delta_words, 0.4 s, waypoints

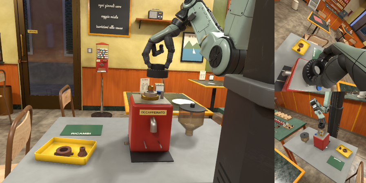R 90 44 774, 1 100 0, -98 1 19, 50, tips 20 22 148, 31 91 150, 8 91 149, -14 52 68. Camera 418, 1 21 98, 100 -5 0

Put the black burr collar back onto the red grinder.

R left 23 down 27 away 20 tipaway 0 close 14t502524495i499487498m500489497r500499501
